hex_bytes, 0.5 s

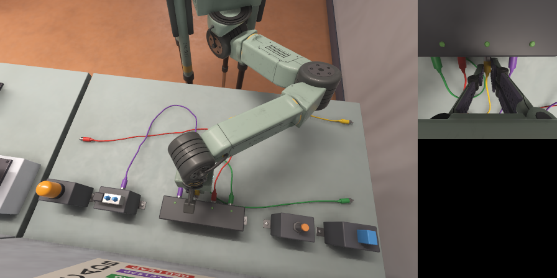R -38 613 94, -1 100 -8, -99 0 15, 14. Base. Camera 677, -1 93 38, 100 1 0

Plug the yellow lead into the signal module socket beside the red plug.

8B67F9809800800800FFF800800800
